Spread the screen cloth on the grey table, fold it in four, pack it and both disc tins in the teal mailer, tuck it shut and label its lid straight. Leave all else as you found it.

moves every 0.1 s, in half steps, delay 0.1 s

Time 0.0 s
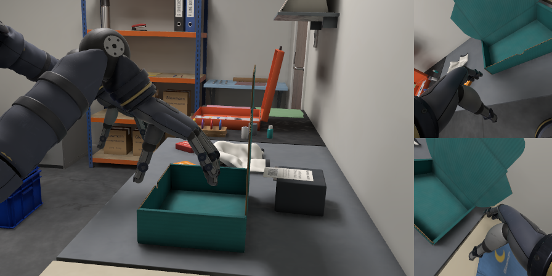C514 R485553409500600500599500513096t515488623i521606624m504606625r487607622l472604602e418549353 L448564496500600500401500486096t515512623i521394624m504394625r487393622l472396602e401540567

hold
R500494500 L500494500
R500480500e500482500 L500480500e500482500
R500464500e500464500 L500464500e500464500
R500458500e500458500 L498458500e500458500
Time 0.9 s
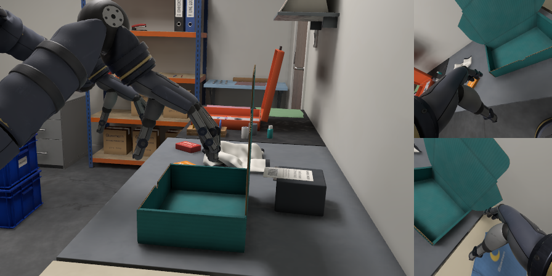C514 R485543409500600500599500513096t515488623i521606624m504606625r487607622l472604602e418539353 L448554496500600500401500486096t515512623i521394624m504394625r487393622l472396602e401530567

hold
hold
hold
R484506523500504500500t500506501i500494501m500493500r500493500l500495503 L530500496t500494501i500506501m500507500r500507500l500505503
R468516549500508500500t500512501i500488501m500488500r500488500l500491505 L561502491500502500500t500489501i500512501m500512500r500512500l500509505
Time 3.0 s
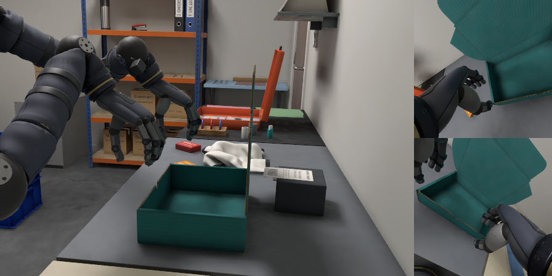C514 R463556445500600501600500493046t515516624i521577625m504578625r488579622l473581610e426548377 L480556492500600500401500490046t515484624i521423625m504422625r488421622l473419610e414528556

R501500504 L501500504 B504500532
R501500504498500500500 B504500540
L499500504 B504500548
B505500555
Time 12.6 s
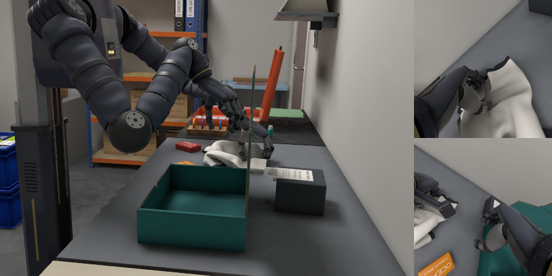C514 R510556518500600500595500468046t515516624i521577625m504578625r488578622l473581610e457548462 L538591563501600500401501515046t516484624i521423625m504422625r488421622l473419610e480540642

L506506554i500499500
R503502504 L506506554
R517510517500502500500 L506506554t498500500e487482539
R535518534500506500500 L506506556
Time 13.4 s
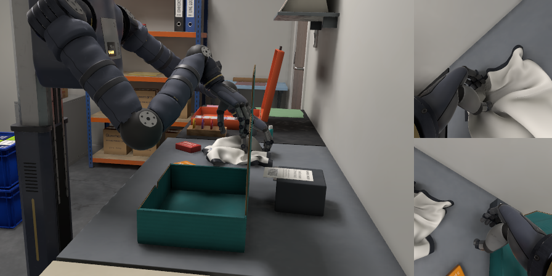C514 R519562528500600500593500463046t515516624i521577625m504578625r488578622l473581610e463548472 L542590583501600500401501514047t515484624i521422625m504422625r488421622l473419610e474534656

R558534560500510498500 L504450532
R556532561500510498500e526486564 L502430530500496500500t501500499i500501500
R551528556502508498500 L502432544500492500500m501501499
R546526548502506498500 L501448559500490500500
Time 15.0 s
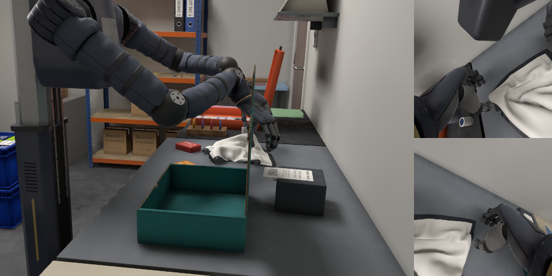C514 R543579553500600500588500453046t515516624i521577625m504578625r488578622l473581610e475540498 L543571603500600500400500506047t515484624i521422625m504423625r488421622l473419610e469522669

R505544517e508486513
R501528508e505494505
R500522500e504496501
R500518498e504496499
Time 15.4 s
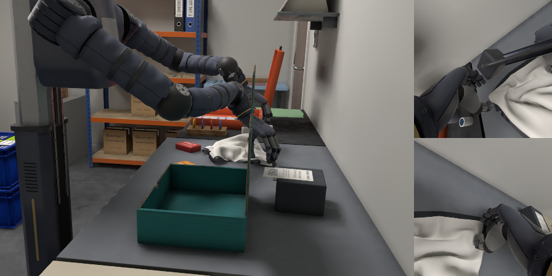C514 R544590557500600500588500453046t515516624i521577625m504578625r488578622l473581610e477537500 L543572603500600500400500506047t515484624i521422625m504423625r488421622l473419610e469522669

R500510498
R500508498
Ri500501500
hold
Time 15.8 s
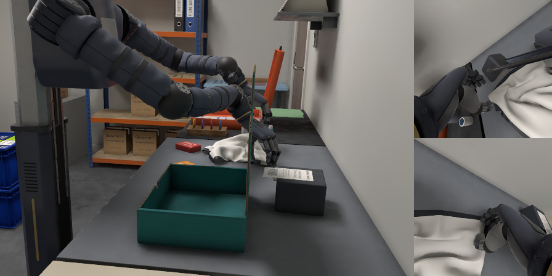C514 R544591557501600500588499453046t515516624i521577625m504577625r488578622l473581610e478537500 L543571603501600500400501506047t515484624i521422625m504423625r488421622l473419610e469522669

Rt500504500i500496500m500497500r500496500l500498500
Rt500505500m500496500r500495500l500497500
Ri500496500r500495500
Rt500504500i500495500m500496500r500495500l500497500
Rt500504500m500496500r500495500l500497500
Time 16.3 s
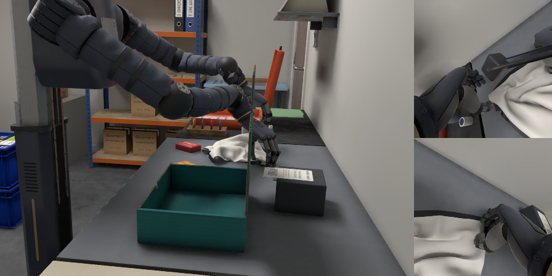C514 R544590557501600500588499453041t515518624i521574625m504574625r488573622l472578610e478537500 L543571603500600500400500506047t515484624i521422625m504423625r488421622l473419610e469522669

Rt500504500i500495500m500496500r500495500l500497500
Rt500504500i500495500m500496500r500495500l500497500
Rt500505500i500495500m500496501r500495500l500496500
Ri500495500m500496501r500495500l500496500
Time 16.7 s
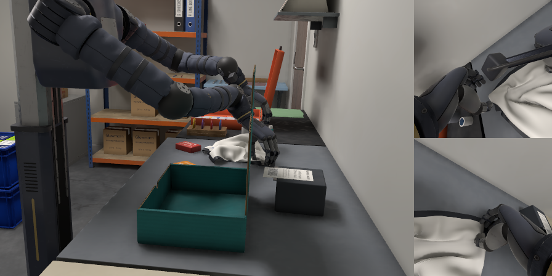C514 R544590557501600500588499453033t515521624i521570626m504568625r488566622l472573610e478537500 L543571603500600500400501506047t515484624i521422625m504423625r488421622l473419610e469522669

Rt500505500i500494500m500495500r500495500l500496500
Rt500505500i500494500m500495500r500495500l500495500
Rt500505500i500494500m500495500r500494500l500495500
Rt500506500i500493500m500495500r500494500l500494500
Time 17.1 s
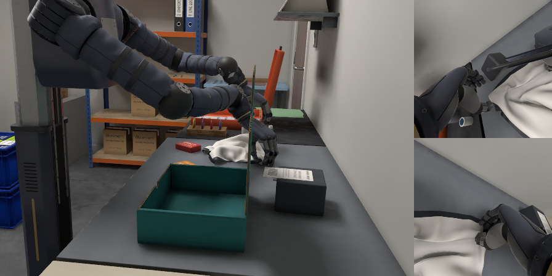C514 R544590557501600500588499453023t515526625i521565626m504562625r488559622l472567610e478537500 L543571603500600500400501506047t515484624i521422625m504423625r488421622l473419610e469522669

Rt500506500i500493500m500495500r500494500l500494500
R496510501t500505500i500498499m500495500r500494500l500494500
Rt500506500m500495500r500494500l500494500
Rt500506500m500495500r500494500l500494500
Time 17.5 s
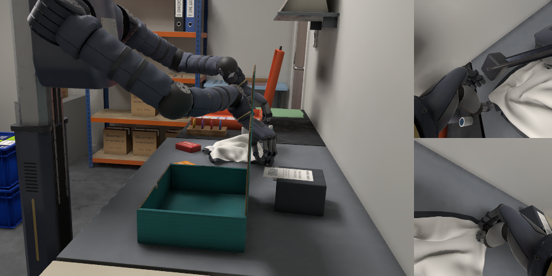C514 R545590557501600500588499453013t515532625i521562626m504557626r488553622l472560610e478537500 L543571603500600500400500506047t515484624i521422625m504423625r488421622l473419610e469522669

Rt501506500m500495500r500495499l500494499
Rt501507500m500495500l501493499
Rt501507499m500494499l501494500
Rt501504499m500499500r500504500l500498500
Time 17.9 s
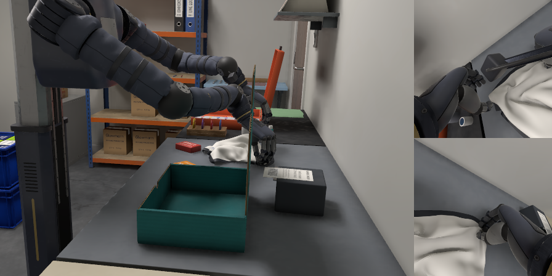C514 R544590557501600500588500453006t514536626i521562625m504551626r487547621l472552609e478537500 L543571603501600500400501506047t515484624i521422625m504423625r488421622l473419610e469522669

Rt502520493i500491498m500495498r500503500
Rt505534484i499483494m501491495
Rt506542476i499479491m501488493l500501500
hold
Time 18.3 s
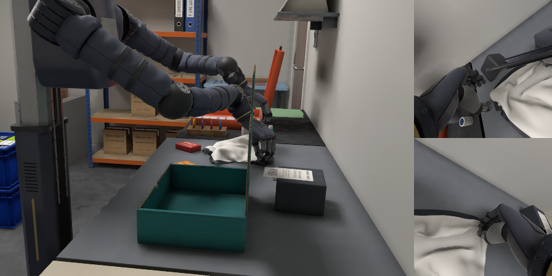C514 R544590557500600500588500453000t516541624i520557624m505551625r487550621l472551609e478537500 L543571603501600500400501506047t515484624i521422625m504423625r488421622l473419610e469522669

hold
R500504498
R500476498t504537478e514478489
R500442498e531452480
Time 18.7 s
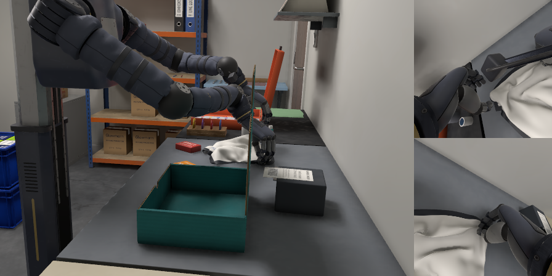C514 R544589557500600500588500453000t518543624i520557624m508551625r487550621l472552609e479535499 L543571603500600500400500506047t515484624i521422625m504423625r488421622l473419610e469522669

R493412497e540432474
R485398495500502502500e538428473
R480394490500504502500e526444475
R477394488498504500500e517458481 L500500500
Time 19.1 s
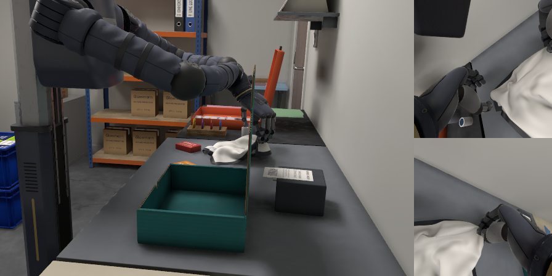C514 R541567555500600500587500451000t518543624i520557624m508551625r487550621l472552609e486521493 L543571603500600500400500506047t515484624i521422625m504423625r488421622l473419610e469522669

R475394488498504500500e515456485
R473394489500506502500e519436484
R473396487500506502500e523408481
R471398485e520392476
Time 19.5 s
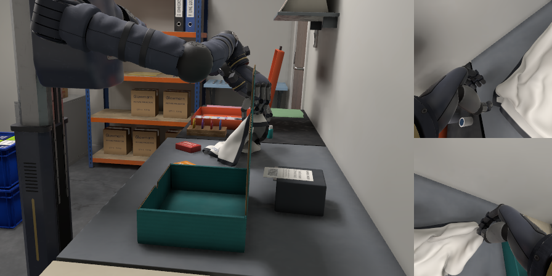C514 R536544553501600500585500448000t518543624i520557624m508551626r487550621l472552609e490507489 L543571603500600500400500506047t515484624i521422625m504423625r488421622l473419610e469522669

R465408474500504502500e510396466 Le502494502
R457428457e499406451 Le502492502
R454478439500498500500e487426429
R453528425500492500500e478450417 Le500500500
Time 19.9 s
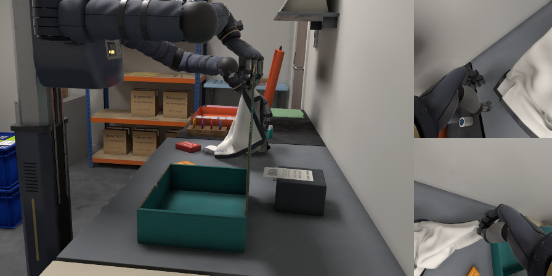C514 R528530546501600500585499447000t519543624i520557624m508551626r487550621l472552609e491490482 L543572603500600500400500506047t515484624i521422625m504423625r488421622l473419610e469521670

R457552425498492502500e475464419
R461554432500492502500e474488428
R468546449500494502500e479512445
R479530465e485512464
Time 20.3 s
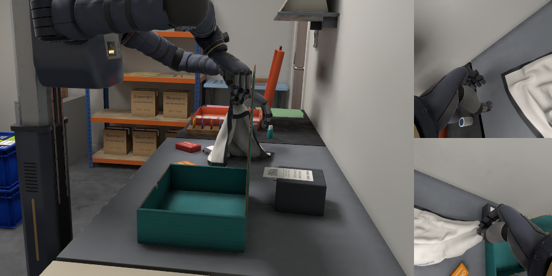C514 R519541531501600500588500452000t519543624i520557624m508551626r487550621l472552609e486483465 L543571603500600500400500506047t515484624i521422625m504422625r488421622l473419610e469521669

R490516481498498502500
R497504494
hold
hold
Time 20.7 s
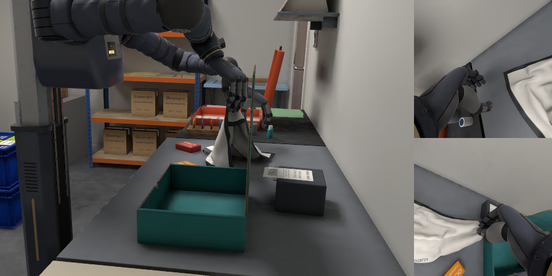C514 R517544527500600500588500453000t519543624i520557624m508551626r487550621l472552609e484484460 L543571603500600500400500506047t515484624i521422625m504422625r488421622l473419610e469521670

hold
hold
hold
hold
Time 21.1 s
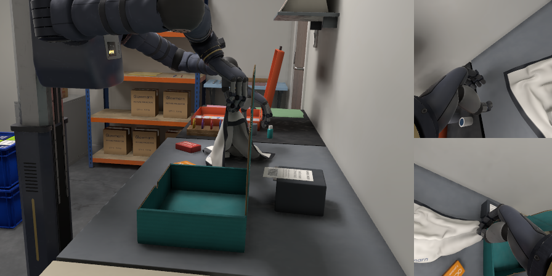C514 R517544527500600500588500453000t519543624i520557624m508551625r487550621l472552609e484484460 L543571603500600500400500506047t515484624i521422625m504422625r488421622l473419610e469521670

hold
hold
L505514473500502500500
L510530445
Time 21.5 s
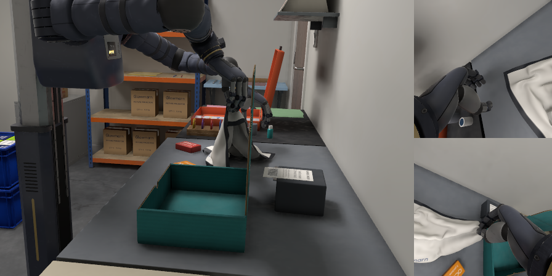C514 R517544527500600500588500453000t519543624i520557624m508551625r487550621l472552609e484484460 L543573601500600500400501506047t515484624i521422625m504422625r488421622l473419610e470522668

L512540424500502500500
L513544418500504500500
L510544433
L508540456500502500500
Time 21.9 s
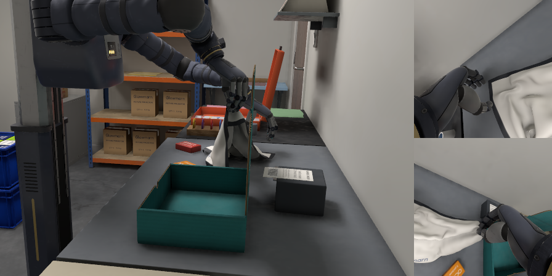C514 R517544527500600500588500453000t519543624i520557624m508551626r487550621l472552609e484484460 L546581586500600500400500508047t515484624i521422625m504422625r488421622l473419610e476529658

L502536477
L500532492
L500528498
L500526500
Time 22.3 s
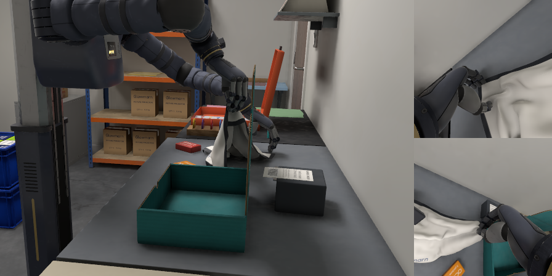C514 R517544527500600500588500453000t519543624i520557624m508551626r487550621l472552609e484484460 L546589581500600500400500509047t515484624i521422625m504422625r488421622l473419610e477535652

L500516500e500500500
L498508500
Li500498501m500499501
hold
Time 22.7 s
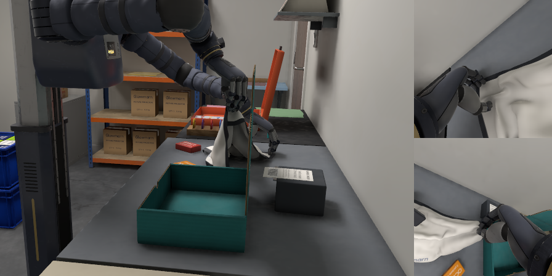C514 R516544527500600500588500453000t519543624i520557624m508551626r487550621l472552609e484484460 L547591581501600499400501509046t515484624i521423625m504423625r488421622l473419610e477535652

hold
hold
Lt500495500i500505500m500504500r500505500l500503500
Lm500505500
Li500506500r500505500l500503500
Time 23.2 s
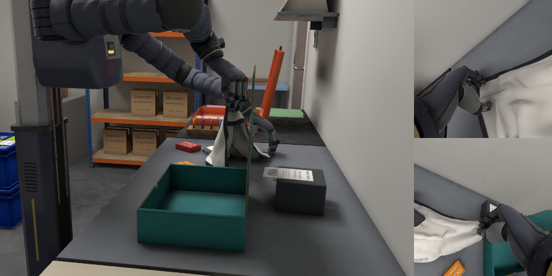C514 R516544527500600500588500453000t519543624i520557624m508551626r487550621l472552609e484484460 L547590581501600499400501509043t515483624i521425626m504425625r488424622l473421610e477535652

Lt500496500i500506499m500505500r500505500l500503500
Li500506499m500505500r500505500l500503500
Lt500496500i500506500m500505500r500505500l500503500
Lm500504500r500505500l500503500
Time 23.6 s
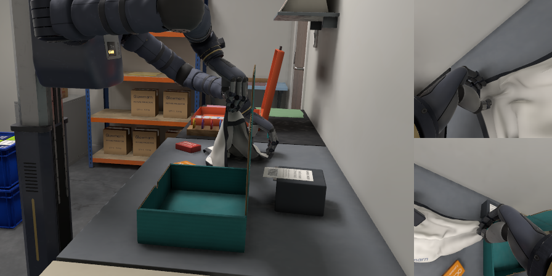C514 R516544527500600500588500453000t519543624i520557624m508551626r487550621l472552609e484484460 L547591581501600499400501509033t515479624i521431625m504431625r488430622l472425610e477535652

Lt500496500i500504500m500504500r500505500l500504500
Lt500496500i500506500m500505500r500505500
Lt500496500r500505500l500504500
Lt500496500i500506500m500505500r500505500l500505500
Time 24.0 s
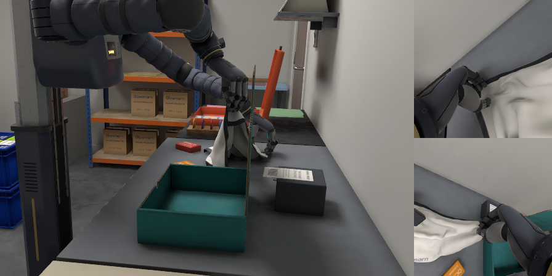C514 R517544527500600500588500453000t519543624i520557624m508551626r487550621l472552609e484484460 L547590581501600499400501509024t515474624i521435626m504436625r488437622l472429610e477535652

Lt500496500i500507499m500505500r500505500l500505500
Lt500496500i500507499m500505500r500505500l500506500
Lt500495500i500506500m500505500r500505500l500506500
Lt500495500i500505500m500505500r500505500l500506500
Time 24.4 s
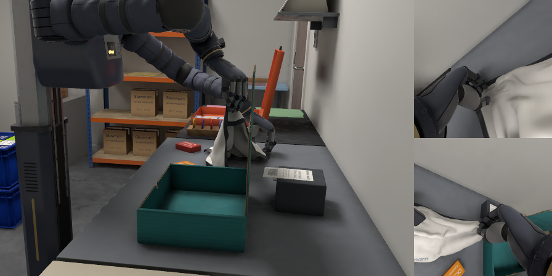C514 R516544527500600500588500453000t519543624i520557624m508551626r487550621l472552609e484484460 L547590581501600499400501509014t515470624i521441625m504442625r488444622l472437610e477535652

Lt500495500i500505500m500505500r500506500l500506500
Lt500495500i500507500m500505500r500506500l500506499
Lt500495500i500506500m500505500r500506500l500506499
Lt500494500i500501499m500505500l500506500
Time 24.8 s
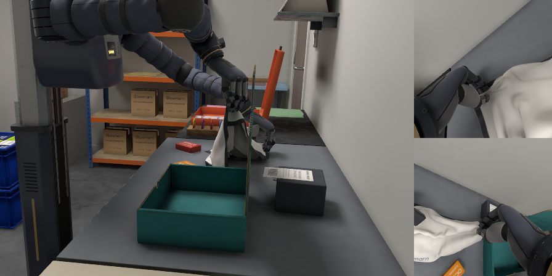C514 R517544527500600500588500453000t519543624i520557624m508551626r487550621l472552609e484484460 L547590581501600499400501509004t515466625i521445627m504448625r488450622l472444609e477535652

Lt500493500i500500499m500505500l501505500
Li500500499l501505500
Lt502480493i499515495m500506497
Lt504465483i498523490m501510494
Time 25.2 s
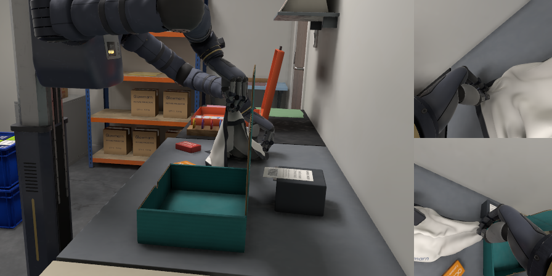C514 R516544527500600500588500453000t519543624i520557624m508551626r487550621l472552609e484484460 L547590581501600499400501509000t515464626i521448626m504451626r488453622l473451609e477535651

Lt506455474i497528486m501513492
hold
hold
L501506504
L499492504
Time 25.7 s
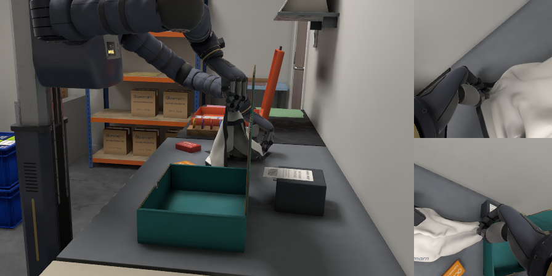C514 R516544527500600500588500453000t519543624i520557624m508551626r487550621l472552609e484484460 L546590581500600499400500509000t516462625i522450626m505452625r488453622l473451609e477534652

L500476502
L500468500
L498470500
hold
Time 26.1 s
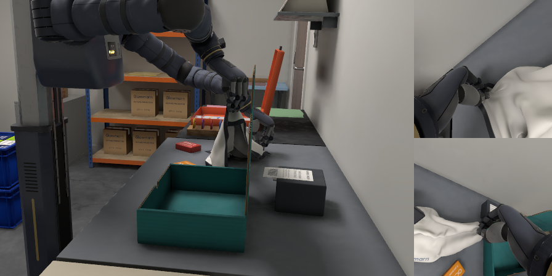C514 R517544527499600500588500453000t519543624i520557624m508551626r487550621l472552609e484484460 L546585582500600500400500509000t516462625i522450626m505452625r488453622l473451609e478533652

hold
hold
L500500500
hold
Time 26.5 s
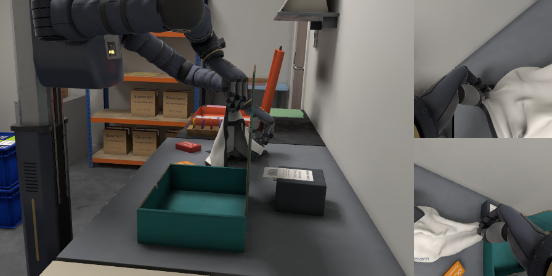C514 R517544527500600500588500453000t519543624i520557624m508551626r487550621l472552609e484484460 L546584582500600500400500509000t516462625i522450626m505452625r488453622l473451609e478532653

hold
R500496500 L498466502
R498490500 L495434505
R496484503501500504500 L479418516501496504500
R493480505502498510500 L461416530502492512500e502460530
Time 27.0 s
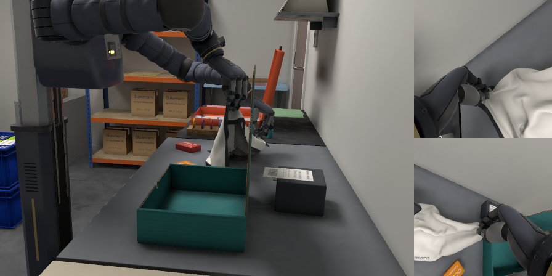C514 R516543527499600500588501453000t519543624i520557624m508551626r487550621l472552609e484484460 L545575583500600500400500508000t516462625i522450626m505452625r488453622l473451609e479530654

R491478508502496512500 L450416540503490514500e498454535
R491480508501496514500 L447418543503490514500e493458536
R491480508501498514500 L445420543503490516500e492460532
R491478508501498514500 L445420543503488516500e491458530
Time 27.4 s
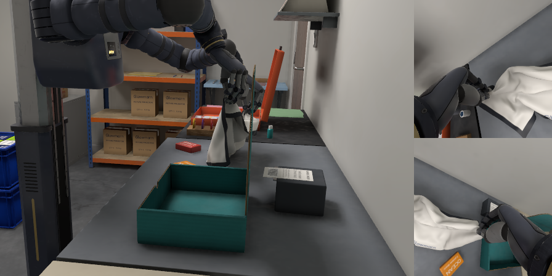C514 R514537529488599501589511455000t519544624i520557624m508551625r487550621l472552609e484481461 L532554593489599501401489500000t516462625i522450626m505452625r488453622l473451609e477519663

R491480508501496514500 L445420543503488516500
R491480508503498514500 L445424543503488516500
R485484507503498514500 L443432541503490516500
R479494506501496514500r500499500 L444446537503492516500e486454525
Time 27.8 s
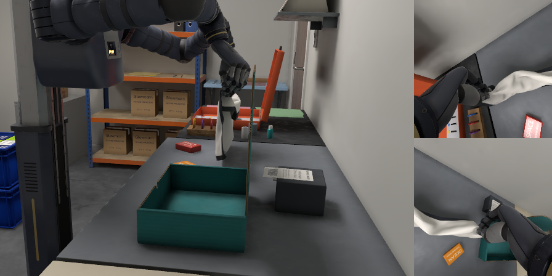C514 R511533531477597502588521457000t519544623i520557624m508551625r487550621l472552609e484479461 L520537602479598501403479491000t515462625i522450626m505452625r488453622l473451609e475510670

R481520506500498512500 L457488522503494516500e488466521
R489546504500500510500 L479532506500498512500
R518560501 L518556499
R550562497502500498500 L551562499500500500500
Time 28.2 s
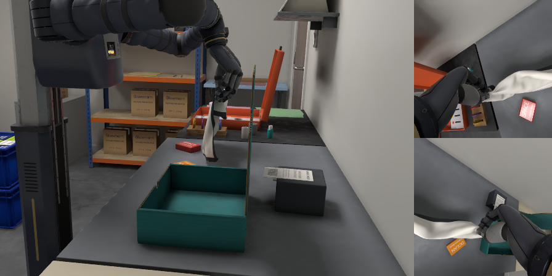C514 R509539532471596502586527458000t519544623i520557624m508551625r487549621l472552609e485482462 L514539605471596502405472488000t515462625i522450626m505452625r488453622l473451609e472507673

R566558494500500492500 L565560498501500494500
R568554491500500488500e505520507 L569554497500500488500
R568552491499500486500 L569550497499500486500
R570550491499500486500 L569552499499500486500
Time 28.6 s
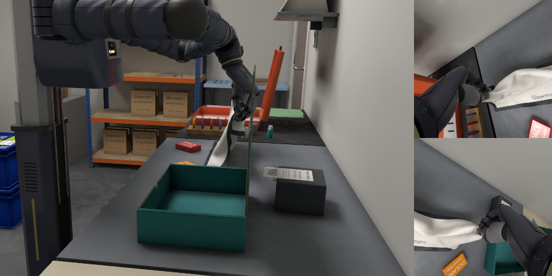C514 R523552530476597502588522458000t519544623i520557624m508551625r487549621l472552609e486489464 L529552604476597502403476488000t515462625i522450626m505452625r488453622l473451609e474512670

R568554493500500488500 L569554499499498486500
R568556493500500488500 L569556497499498486500
R568556491499500486500 L569558497499500486500
R564558492499500486500e507530525 L565558498498500488500
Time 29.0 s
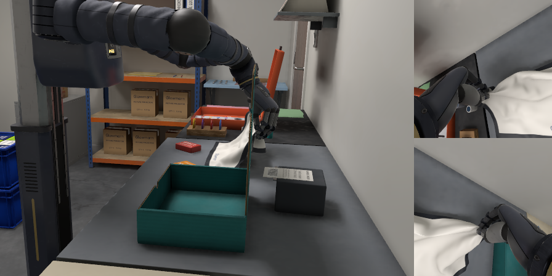C514 R540566528486599501590513458000t519544623i520557624m508551625r487549621l472552609e487497468 L546566604486599501402486488000t515462625i522450626m505452625r488453622l473451609e477519663

R562560493499500486500e504528524 L561560499497500486500
R560562495499500486500e503534528 L559562499499500486500
R552562494499500486500e501538526 L555562500499500486500
R544560494499500486500e499540525 L547562499499500486500
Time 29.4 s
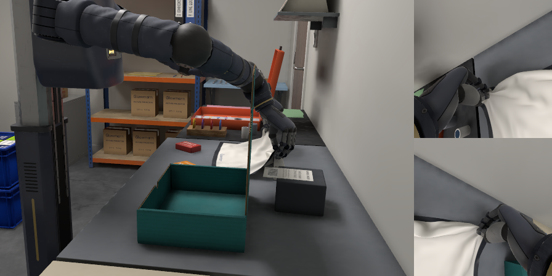C514 R554580527495600500590505458000t519544623i520557624m508551625r487549621l472552609e488505475 L559580603495600500401495488000t515462625i522450626m505452625r488453622l473451609e479525657

R532552496500500490500e498532523 L533552500500500490500
R520540498501500494500 L520538498499500494500
R510520500 L508522500499500496500
hold
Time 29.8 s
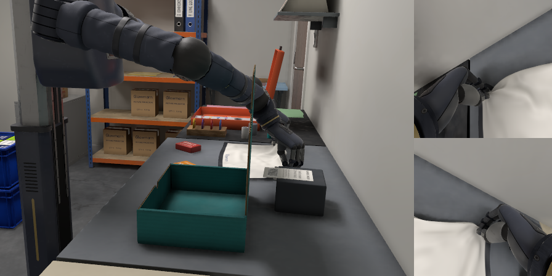C514 R559589526499600500591501458000t519544623i520557624m508551625r487549621l472552609e488510478 L565589603499600500401499489000t515462625i522450626m505452625r488453622l473451609e480529654

hold
L500504500
hold
hold
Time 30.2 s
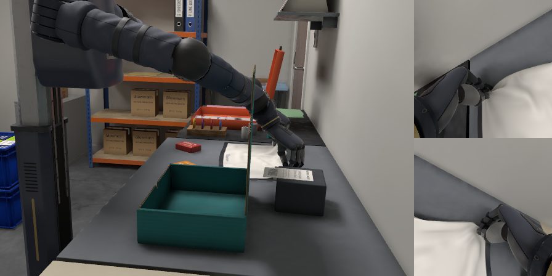C514 R559589526500600500591500458000t519544623i520557624m508551625r487549621l472552609e488510479 L565588603500600500401500489000t515462625i522450626m505452625r488453622l473451609e480529654

L500502500
R500498500t501528484i500487495m497491495r500505501l499504501 L500500500t504465482i497519491m500506496r499496500l498496501
Rt498503496i501502499m497506499r499516502l498513502 Lt501490494i499498499m499489500r499483501l497485502
R502496500t496478501i501517501m498523502r499527501l499521501 L500498500t500515499i500478500m499471502r498473501l499474501
Rt496470502i501519501m499523501r501519499l501522499 Lt499524500i499474499m499476501r500478500l502475499
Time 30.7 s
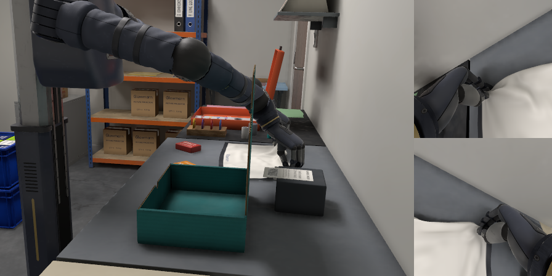C514 R559589526500600500591500458000t518545622i520560624m504554624r487560623l471560611e488510479 L565588603500600500401500488000t515460623i522446626m505446625r486443623l470442611e480529654

R500496500t498472502i500517501 L500494500t500527501i499476498m500485499r502490499l502484498
R498496500t499487500i500507500m500509499r501506499l502508499 Lt500513500i499490499m500493498r502493499l501493499
R498490500t500497500 L500490500t500503500i500498500
R498470500m500503500 L500468498m500497500
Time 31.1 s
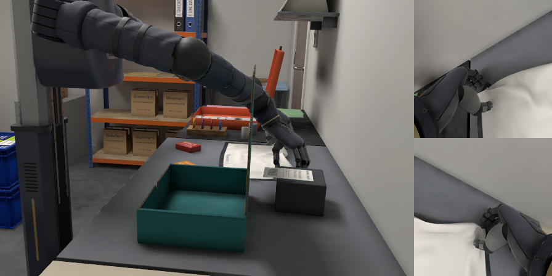C514 R559587526500600500591500458048t515515624i521578625m504577626r488578621l473580609e488509478 L565587603500600500401500488048t515485624i521422625m504423625r488423622l472420610e480529654

R495450505500498500500i500499500 L499448494500502500500
R477452517500482500500 L497452482500520500500
R458466528500464500500e495470462 L496466470500538500500
R445480535500452500500e493476461 L497480462500550500500
